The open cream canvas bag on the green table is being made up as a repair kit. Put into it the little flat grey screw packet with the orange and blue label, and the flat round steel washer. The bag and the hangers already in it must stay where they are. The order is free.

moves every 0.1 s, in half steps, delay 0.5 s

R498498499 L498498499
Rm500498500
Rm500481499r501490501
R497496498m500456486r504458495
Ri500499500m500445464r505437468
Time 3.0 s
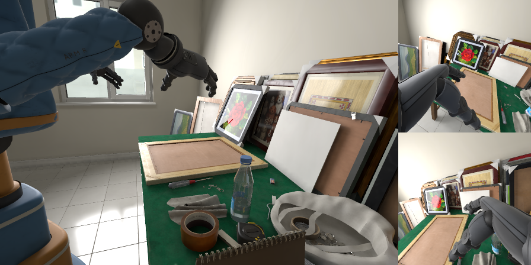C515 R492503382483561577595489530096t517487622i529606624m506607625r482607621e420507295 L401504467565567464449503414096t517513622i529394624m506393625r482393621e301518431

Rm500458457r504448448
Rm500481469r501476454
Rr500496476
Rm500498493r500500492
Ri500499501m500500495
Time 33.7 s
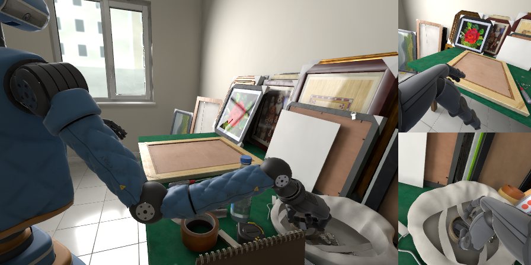C515 R579593365512596526598493483012t517526607i526566609m506543572r487540564e474569348 L401568467564567463449502414096t517513622i529394623m506393625r482393621e299582438

hold
hold
R498492499
R498476503504500501500
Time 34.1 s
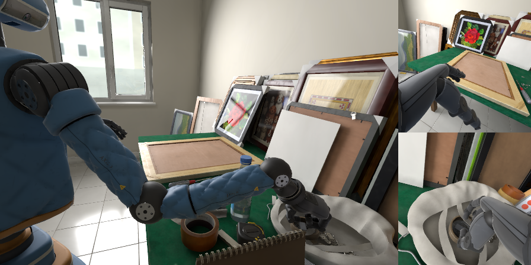C515 R579593365512596526598493483012t517526607i526566609m506544575r487540566e474569348 L401568467564567463449502414096t517513622i529394623m506393625r482393621e299582438

R494456511509498505500t500497500i500503500
R489440524514498508500t500495500i501505500
R485430539514498508500
R476428554511496509500
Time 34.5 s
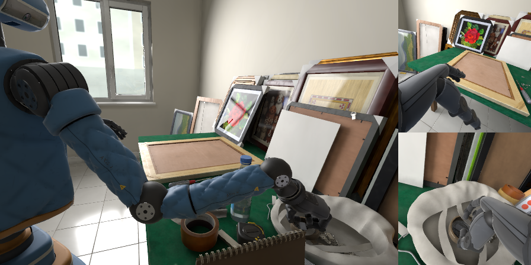C515 R579593365512596526598493483012t517526607i526566609m506544575r487540566e474569348 L401568467564567463449502414096t517513622i529394623m506393625r482393621e299582438

R466430567508496509500
R459440577504496508500
R454454583499494507500
R446474587494494505500
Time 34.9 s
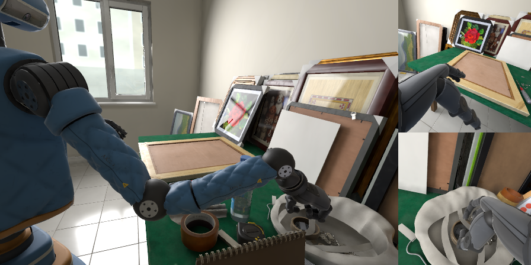C515 R578585368508594533599497483016t517524607i526568609m506544575r487540566e477567349 L401568467564567463449503414096t517513622i529394623m506393625r482393621e299582438

R440492588489496501500
R438512586482494501500
R440528580477494500500
R445544571474494498500
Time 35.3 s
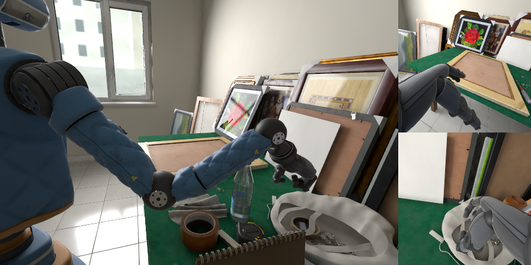C515 R571571383502592538599504486019t517522607i526571609m506544575r487540566e479564355 L401568467564567463449503414096t517513622i529394623m506393625r482393621e299582438

R448556561471494498500
R460558542474496498500
R474550528480496497500
R485538513486496499500
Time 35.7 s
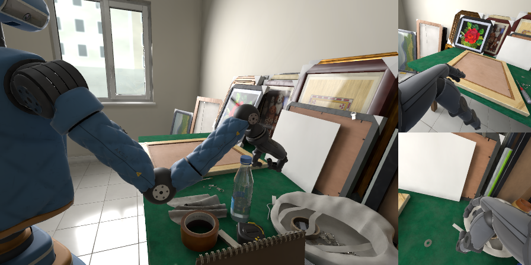C515 R560569400499595532599505489019t517522607i526571609m506544575r487540566e477567363 L401568467564567463449502414096t517513622i529394623m506393625r482393621e299582438

R492526504490498500500
R497512500
R498502499498500499500
hold
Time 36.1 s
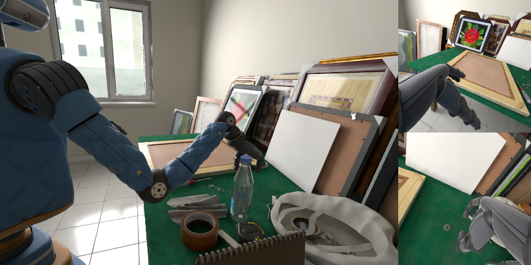C515 R549580414499599511600502492019t517522607i526571609m506544575r487540566e471570367 L401568467564567463449502414096t517513622i529394623m506393625r482393621e299582438

hold
R511508509
R524522518
R523530516
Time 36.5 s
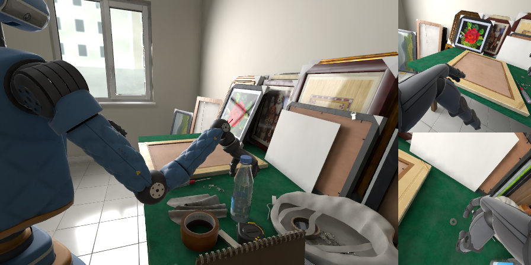C515 R547588417500600500600500494019t517522607i526571609m506544575r487540566e470571368 L401568467564567463449503414096t517513622i529394623m506393625r482393621e299582438

R514534508
R505532504
R500524500
R498516499
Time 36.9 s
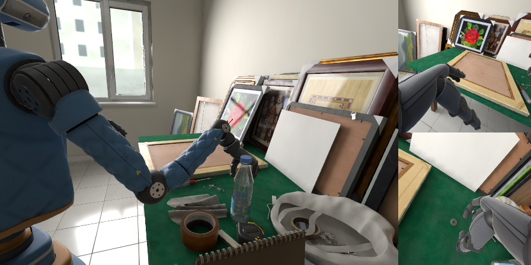C515 R548590418500600500600500494019t517522607i526571609m506544575r487540566e470571369 L401568467564567463449503414096t517513622i529394623m506393625r482393621e299582438

R498510499
hold
R496500499
Rt500502500i500498500 L498498499
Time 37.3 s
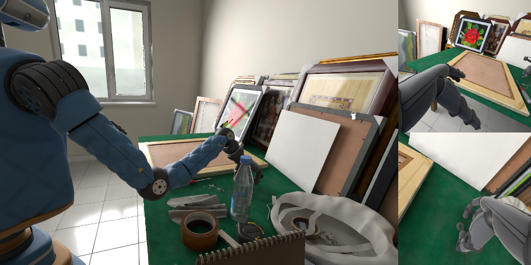C515 R552598420500600500600500494019t517522607i526571609m506544575r487540566e470570371 L401568467564567463449503414096t517513622i529394623m506393625r482393621e299582438

Rt500505500i500496500
hold
R498498499i500496501
Ri500496501
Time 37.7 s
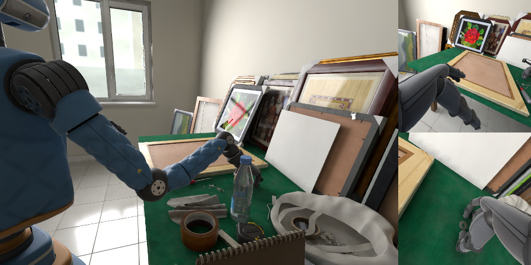C515 R552600420500600500600500494019t517522607i526571609m506544575r487540566e470571370 L401568467564567463449503414096t517513622i529394623m506393625r482393621e299582438

Rt500502500i500496500
Rt500502500i500495500
Rt500503500i500495500
Rt500503500i500496500
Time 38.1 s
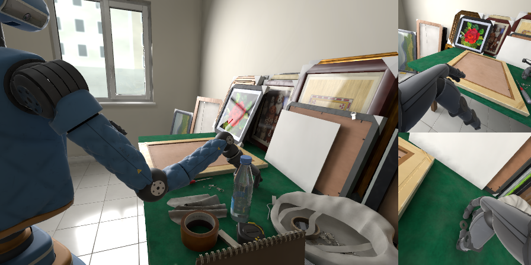C515 R552600420500600500600500494014t517525607i526568608m506544575r487540566e470571370 L401568467564567463449503414096t517513622i529394623m506393625r482393621e299582438

Rt500503500i500496500
Rt500499500i500499500
Rt500501499i500497498m500500498r500501498
Rt501502499i500497498m500500497r500500497
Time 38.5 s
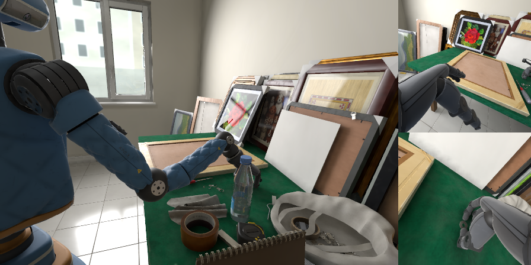C515 R552600420500600500600500494010t517528607i525563609m506544575r487540566e470571370 L401568467564567463449502414096t517513622i529394623m506393625r482393621e299582438

R497492498t501504499i500496499
R498484499m500500497r500500497
R498476499m500500497r500500497
R498472499i500496498m500500497r500500497
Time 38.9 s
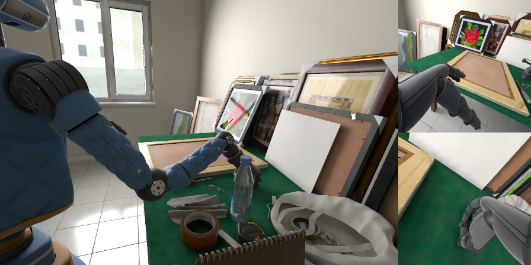C515 R552600420500600500600500494007t517529608i525561609m506544575r487540566e470571370 L401568467564567463449503414096t517513622i529394623m506393625r482393621e299582438

R498470499
R498468499m500500497r500501498
R498478499
hold
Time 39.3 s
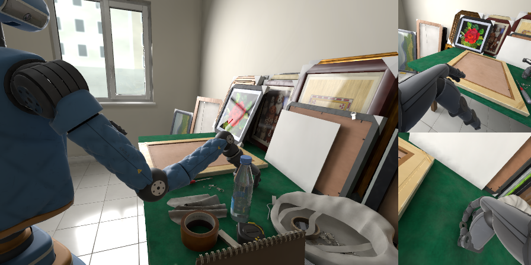C515 R552599420500600500600500494007t517529608i525560609m506544571r487540563e470571370 L401568467564567463449502414096t517513622i529394623m506393625r482393621e299582438

Rm500500498r500501498
hold
R498492499502500501500
R502466491510502503500
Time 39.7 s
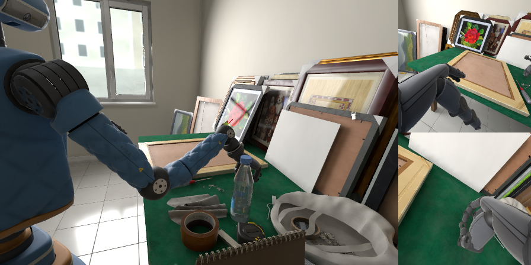C515 R552594420500600500600500494007t517529608i525560609m506544568r487540560e471570371 L401568467564567463449503414096t517513622i529394623m506393625r482393621e299582438

R509436479522506504500
R518422461528508506500
R524422443528510509500
R529432426528510509500
R533446414524510508500
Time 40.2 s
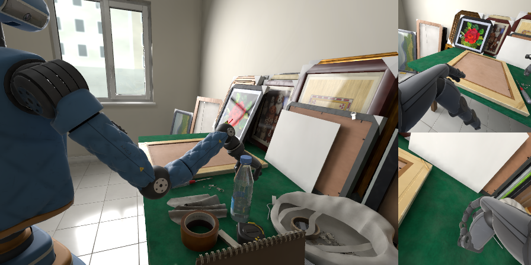C515 R552593420499600501600501494007t517529608i525560609m506544565r487542558e472569371 L401568467564567463449502414096t517513622i529394623m506393625r482393621e299582438

R532468406518510509500
R530486402513508510500
R526506401505508506500
R522520403499508504500
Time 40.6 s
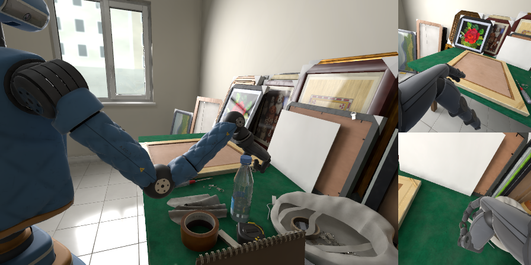C515 R555580414496598517599506489007t517529608i525560609m506544565r487542558e475567369 L401568467564567463449503414096t517513622i529394623m506393625r482393621e299582438

R517536409495508504500
R515546415490506503500
R509554426486504502500
R505554438483504499500
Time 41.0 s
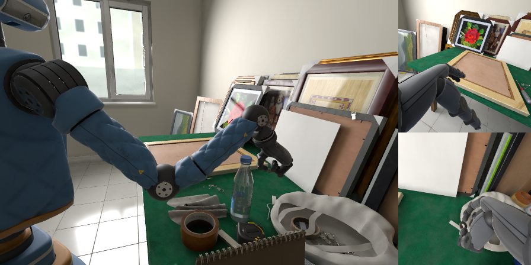C515 R563570393491593535597516483007t517529608i525560609m506544565r487542558e480564361 L401568467564567463449502414096t517513622i529394623m506393625r482393621e299582438

R503550454483504499500
R500544467483504499500
R497532480486502499500
R497522490490500500500t500503499
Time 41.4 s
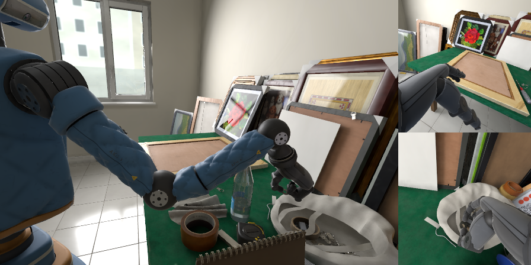C515 R567579373489594533596519478007t517529608i525560609m506544565r487542558e480564352 L401568467564567463449502414096t517513622i529394623m506393625r482393621e299582438

R497508498496500499500t500501500i500499500
Rt500499500i500501500
Rt500498500i500502500
R498496499t500497500i500503500
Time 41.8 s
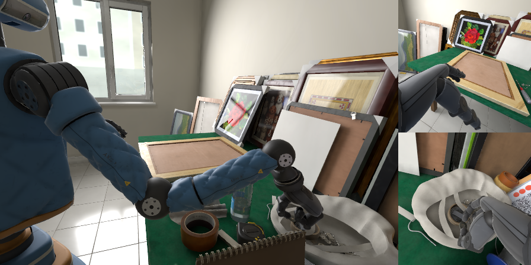C515 R568590361490597521595516473007t517529608i525560609m506544565r487542558e477566347 L401568467564567463449502414096t517513622i529394623m506393625r482393621e299582438

Rt500497500i500506500m500500504r500499504
Rt500499500m500500506r500499505
Rm500500506r500498506
Rm500500506r500499505
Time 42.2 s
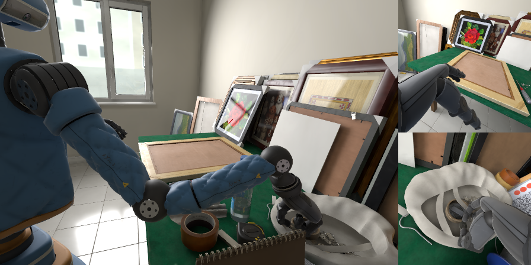C515 R568594360490598517595515472007t517529608i525560609m506544565r487542558e476567347 L401568467564567463449503414096t517513622i529394623m506393625r482393621e299582438

Rr500500504
Rm500500503
hold
hold
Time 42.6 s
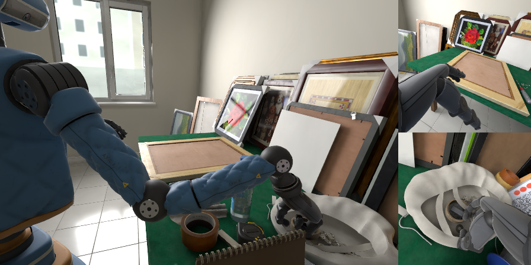C515 R568594360490598517595515472013t517526608i526565609m506544568r487541561e476567347 L401568467564567463449503414096t517513622i529394623m506393625r482393621e299582438

R498480506506500499500
R497460513513498500500t500498500i500503500
R495442526517498501500t500492501i501508500
R495432539517498501500t500490502i501510500
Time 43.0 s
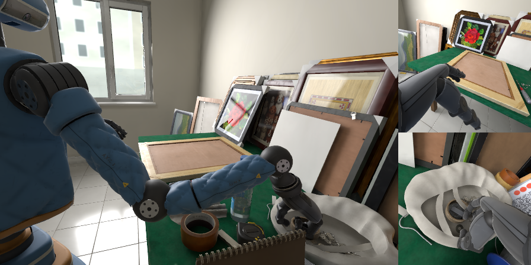C515 R568594360490598517595515472013t517526608i526566609m506544574r487540566e476567347 L401568467564567463449502414096t517513622i529394623m506393625r482393621e299582438

R491426554516496499500t500492501
R488422564514496498500t500497499
R486424570512496497500
R484432573510494497500
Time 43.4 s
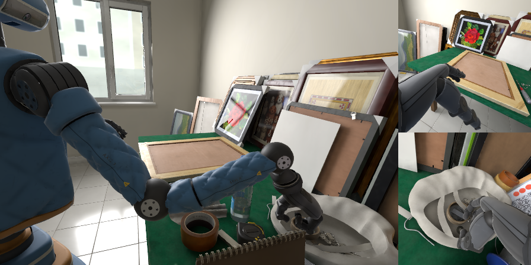C515 R568590362490597521595516473013t517526608i526567609m506544575r487541566e477566347 L401568467564567463449502414096t517513622i529394623m506393625r482393621e299582438

R481444571504494498500
R481454564501494496500
R484466551
R486476537500496497500
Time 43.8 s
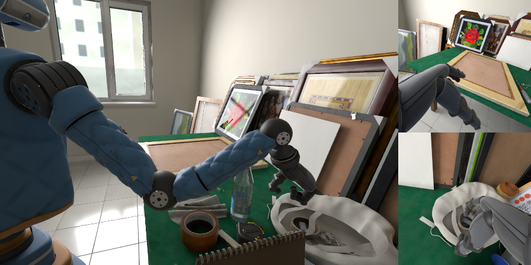C515 R567577372489594532596518477028t517516609i527576609m506544575r487541566e481563353 L401568467564567463449503414096t517513622i529394623m506393625r482393621e299582438

R493486519498498499500
hold
hold
hold
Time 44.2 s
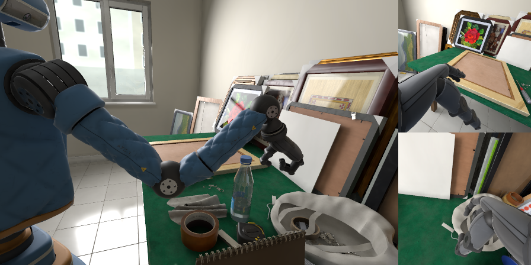C515 R564562389491593536597516482028t517516608i527577609m506544575r487541566e483560360 L401568467564567463449503414096t517513622i529394623m506393625r482393621e299582438

hold
hold
hold
R496496499
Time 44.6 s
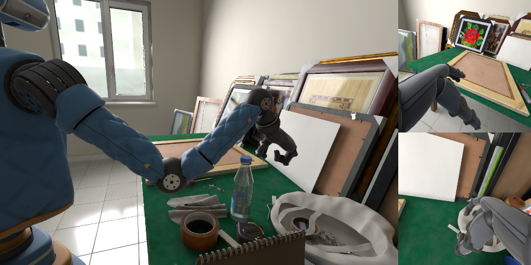C515 R562560395491593535597515483028t517516608i527577609m506544575r487541566e484559363 L401568467564567463449503414096t517513622i529394623m506393625r482393621e299582438

hold
hold
hold
hold
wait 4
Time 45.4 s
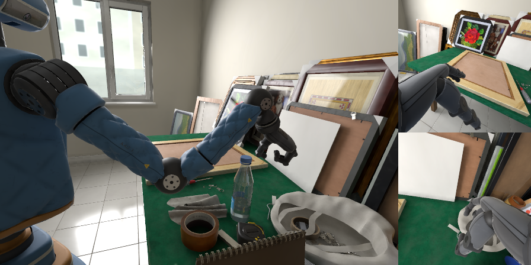C515 R562560395491593535597515483028t517516608i527577609m506544575r487541566e484559363 L401568467564567463449502414096t517513622i529394623m506393625r482393621e299582438

hold
hold
hold
hold
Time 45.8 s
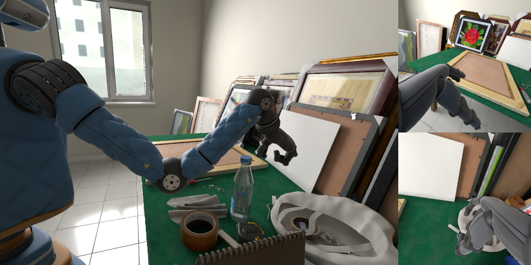C515 R562560395491593535597515483028t517516608i527577609m506544575r487541566e484559363 L401568467564567463449503414096t517513622i529394623m506393625r482393621e299582438

done
